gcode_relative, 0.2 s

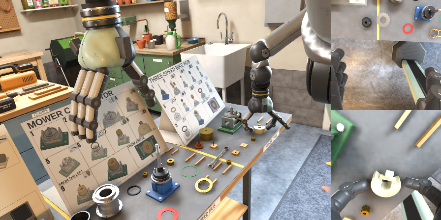R 433 -281 9, -1 0 -100, -73 -68 1, 53, tips 0 -36 133, 23 102 129, 0 34 134, -23 102 129. L 386 398 360, -1 0 -100, 0 -100 0, 126, tips 0 76 145, 23 -74 147, 0 -74 147, -23 -74 147. Base. Camera 23 641 535, 66 -65 -39, -73 -68 -11

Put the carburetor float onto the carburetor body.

T1 G91 G1 X0.0 Y0.0 Z0.0 A0.0 B0.0 C0.0 S39.9
T1 M100 (thumb) 0.0 8.1 -3.9
T1 M100 (middle) 0.0 -7.3 -3.1
